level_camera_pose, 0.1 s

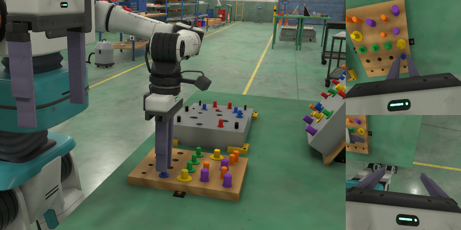R -176 169 586, 0 100 0, -27 0 -96, 128. L -10 362 820, 0 100 0, -27 0 -96, 23. Base. Camera 413, 1 29 96, 100 -3 0
R456542396500600500473500404128 L498590455500600500473500404023 B500500500

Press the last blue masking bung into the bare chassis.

R456542397 L498593455500600500472500404000
